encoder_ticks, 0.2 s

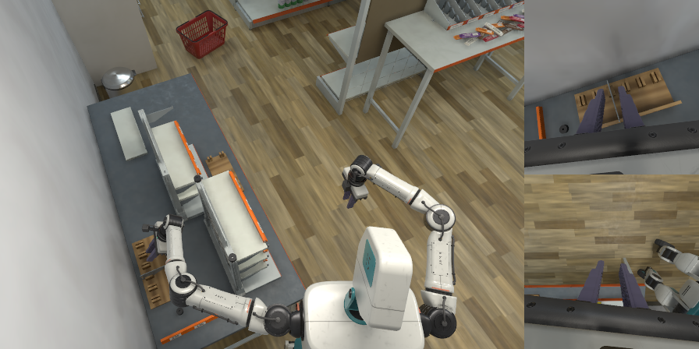R joints 112 11 -105 65 -66 90 125, 541 -62 359, 0 -1 -100, -96 -28 0, 30. L joints 101 76 -122 65 -113 78 100, 370 762 209, -17 53 -83, 96 26 -3, 27. Torso joints 400. Base. Camera -196 277 1709, 54 1 -84, 0 -100 -1
3317,2175,849,2788,1292,3069,3470,30,3198,2916,662,2790,760,2932,3191,27,400,0,0,2048

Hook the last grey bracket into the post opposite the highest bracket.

3317,2174,849,2787,1293,3070,3469,30,3083,2856,649,2707,795,2860,3285,27,400,0,0,2048
